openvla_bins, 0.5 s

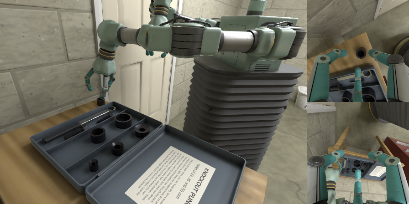R 6 -215 736, -15 96 23, 64 27 -72, 64, tips 0 -47 146, 32 18 147, -32 18 147. L -227 -48 710, -32 82 47, 51 -27 82, 59, tips 0 38 147, 33 -19 146, -32 -18 146. Camera 1116, 5 -89 -45

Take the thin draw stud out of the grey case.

128 152 120 115 76 129 55 128 137 127 120 123 126 136 123 126 133 136 110 144 75 85 162 128 132 128 132 126 128 125 126 128
